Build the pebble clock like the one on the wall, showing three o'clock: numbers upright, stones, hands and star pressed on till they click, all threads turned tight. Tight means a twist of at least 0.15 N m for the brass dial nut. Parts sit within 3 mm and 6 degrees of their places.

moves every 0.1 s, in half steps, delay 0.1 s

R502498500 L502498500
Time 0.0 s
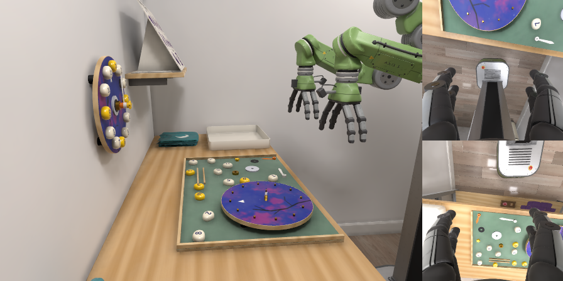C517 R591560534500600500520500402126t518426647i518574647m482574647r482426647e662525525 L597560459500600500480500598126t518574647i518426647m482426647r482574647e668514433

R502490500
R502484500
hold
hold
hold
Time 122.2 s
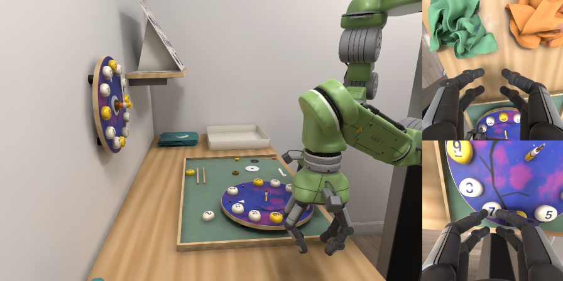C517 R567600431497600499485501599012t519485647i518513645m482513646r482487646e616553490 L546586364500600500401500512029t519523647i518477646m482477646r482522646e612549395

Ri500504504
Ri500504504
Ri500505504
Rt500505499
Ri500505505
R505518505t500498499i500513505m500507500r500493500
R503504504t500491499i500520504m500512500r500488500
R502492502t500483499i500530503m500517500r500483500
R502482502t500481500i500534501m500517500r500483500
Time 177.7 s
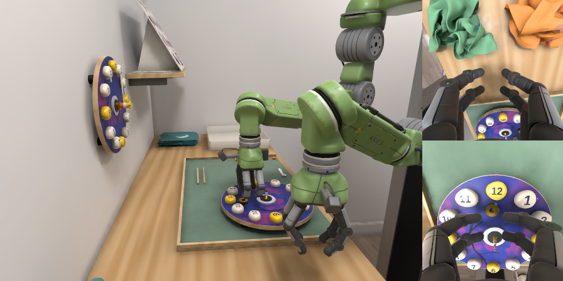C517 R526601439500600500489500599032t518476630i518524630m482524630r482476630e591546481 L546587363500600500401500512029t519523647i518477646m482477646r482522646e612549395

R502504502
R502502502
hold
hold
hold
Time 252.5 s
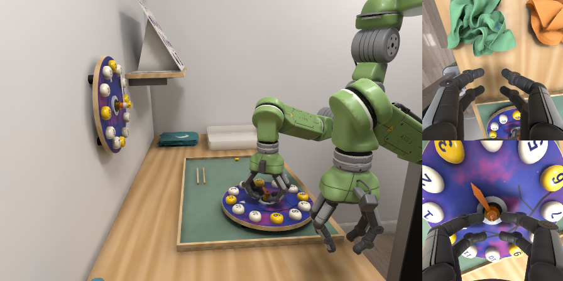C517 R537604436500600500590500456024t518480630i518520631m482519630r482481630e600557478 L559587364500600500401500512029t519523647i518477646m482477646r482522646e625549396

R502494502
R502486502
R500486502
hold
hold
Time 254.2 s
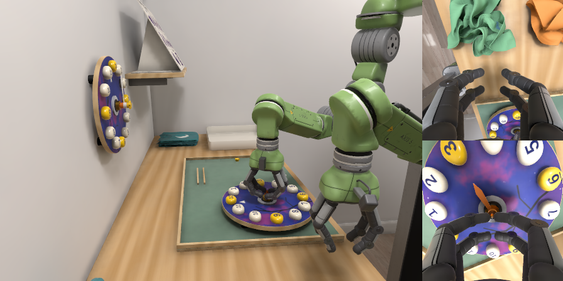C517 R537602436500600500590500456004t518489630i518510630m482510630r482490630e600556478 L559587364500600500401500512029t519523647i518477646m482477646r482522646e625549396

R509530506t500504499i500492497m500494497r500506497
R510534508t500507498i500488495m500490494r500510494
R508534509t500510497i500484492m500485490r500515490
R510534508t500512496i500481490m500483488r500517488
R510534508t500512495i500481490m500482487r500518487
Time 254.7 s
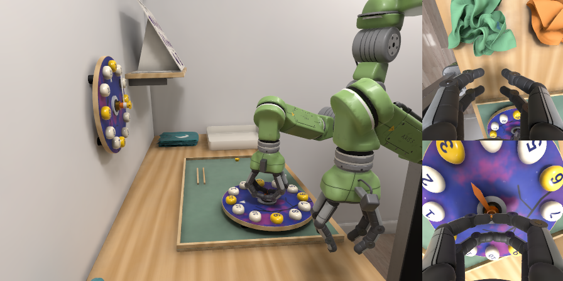C517 R538603436499600501590501456000t518491626i518507626m482506628r482494628e600557478 L560586364500600500401500512029t519523647i518477646m482477646r482522646e625549396

hold
hold
R505510505t500506498i500490496m500490494r500510494
R501490504t500500501i500499500m500499500r500501500
R498478502t500499499i500501499m500501500r500499500
R502468508t500498499i500502499m500502500r500498500
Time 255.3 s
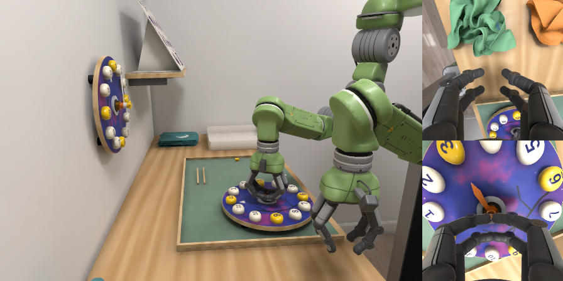C517 R538603436501600501590500456000t518491627i518507627m482506628r482494628e600557477 L559587364500600500401500512029t519523647i518477646m482477646r482522646e625549396

R517466531t500498498i500503500m500502500r500498500
R530474559498498502500t500499497i500503501m500503500r500497500
R542490585t500495499i500507502m500509501r500491501
R547500601502496500500t500494499i500508503m500509501r500491501
R552512606502496498500i500507503m500508501r500492501
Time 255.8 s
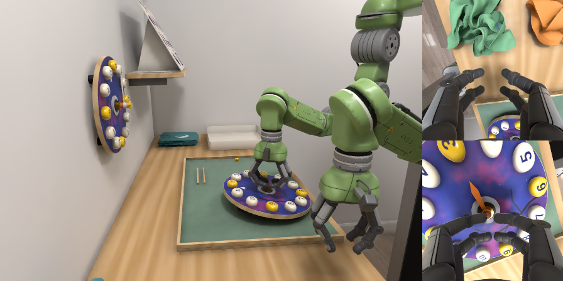C517 R544598450499600499590500457013t518483629i518512627m482513629r482487629e611559488 L559586364500600500401500512029t519523647i518477646m482477646r482522646e625549396

R552520606502496498500t500499501i500505502m500504501r500496501
R552522606502496498500t500501502i500503502m500502501r500498501
R552524606502496498500
R552526604504496497500
R549524600504496499500
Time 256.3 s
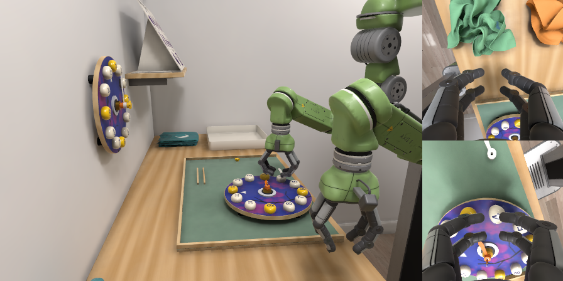C517 R556602476499600499592500460022t518480631i518518630m482518630r482482630e627563500 L559587364500600500401500512029t519523647i518477646m482477646r482522646e625549396

R541524581
R531524561502498498500
R517520531
R506516511
R502510502
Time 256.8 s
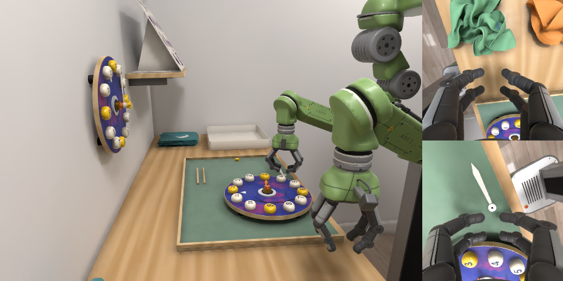C517 R565608495500600499593500462022t518481631i518519631m482518631r482482631e639564504 L559586365500600500401500512029t519523647i518477646m482477646r482522646e625549396

hold
hold
hold
hold
R502516502e506492501 Le500502500
R502530502
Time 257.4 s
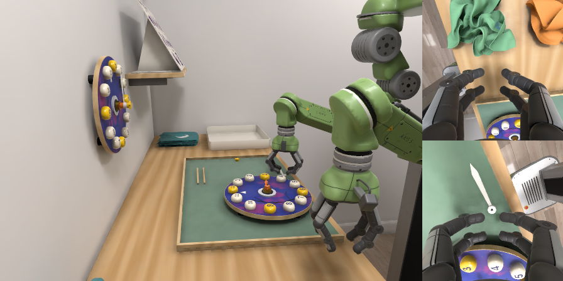C517 R565609495500600500593500462022t518481631i518519631m482518631r482482631e640564504 L559587365500600500401500512029t519523647i518477646m482477646r482522646e625549396

R502530502
R502524502
R500514502
R502508502
hold
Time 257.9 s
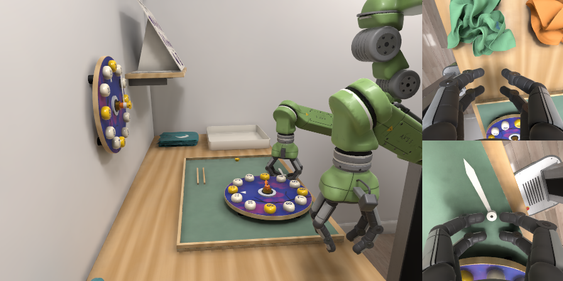C517 R565616495500600500592500462022t518481631i518519631m482518631r482482631e641566504 L559587364500600500401500512029t519523647i518477646m482477646r482522646e625549396

Rm500501500r500499500
hold
Rt501500500i500501500
Rt501503500i500498500m500498500r500502500
Rt500505500i500495500m500495500r500505500
hold
Rt500504500i500495500m500495500r500505500
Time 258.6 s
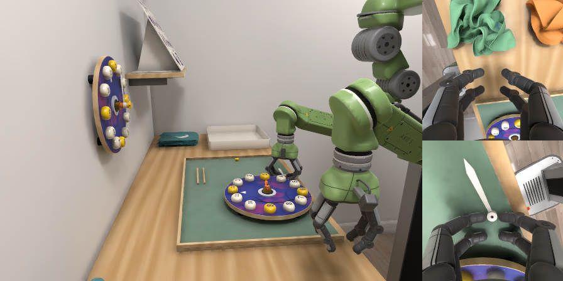C517 R565616496500600500592500462016t519484630i518516630m482516630r482484630e641566504 L559587364500600500401500512029t519523647i518477646m482477646r482522646e625549396

Ri500495500m500495500r500505500
Rt500498500i500500501m500495500r500505500
Rt500500499i500497499m500499499r500501499
Rt500502498i500494497m500497497r500503497
Rt500504498i500493497m500496497r500504497
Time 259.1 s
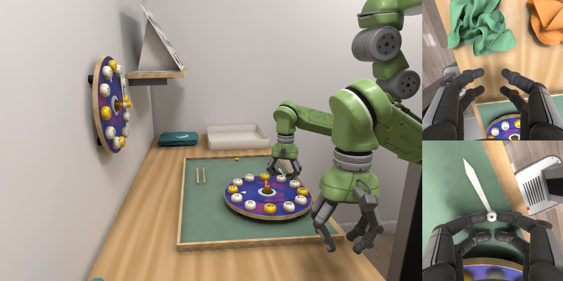C517 R565616495500600500592500462013t519485630i518514630m482511630r482489630e641566504 L559587364500600500401500512029t519523647i518477646m482477646r482522646e625549396

Rt500505498i500493497m500495498r500505498
Rt500505498
Rt500506498i500493497
Rm500498499r500502499
R502496498500498500500
R498476488500490500500
R490452471500478500500
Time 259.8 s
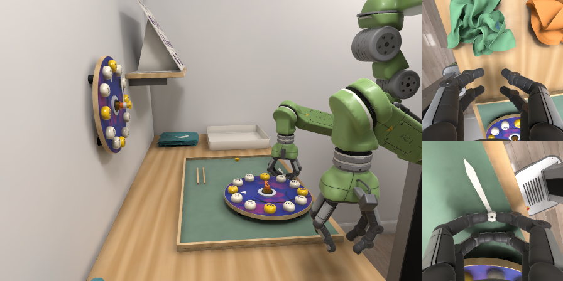C517 R565616495500600500593500463010t519486630i518512630m482507628r482493628e641566504 L559587364500600500401500512029t519523647i518477646m482477646r482522646e625549396

R479442439500452500500
R469446410500428500500
R464452395500418500500
R463458391498414500500
R464462393498412500500
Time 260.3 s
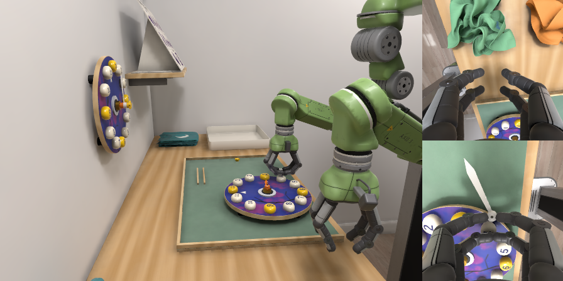C517 R559603477500600501599500512010t519487630i518513630m482507628r482494627e629559500 L559586365500600500401500512029t519523647i518477646m482477646r482522646e625549396

R462464395498412500500
R459468398498412500500
R459474400498414500500
R465488417496426501500
R471500439496444503500
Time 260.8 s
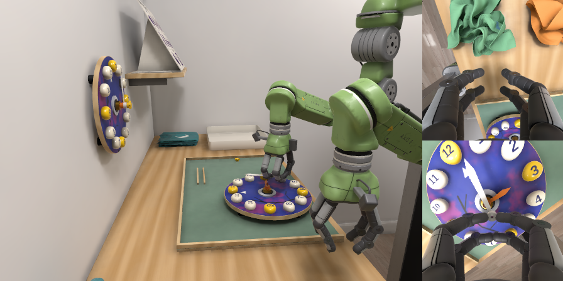C517 R547594445501600501552499586010t519487630i518513630m482507628r482494627e609547484 L559587364500600500401500512029t519523647i518477646m482477646r482522646e625549396

R483508467498470502500
R496514493498490500500
R501510504
R501506504
R500502502
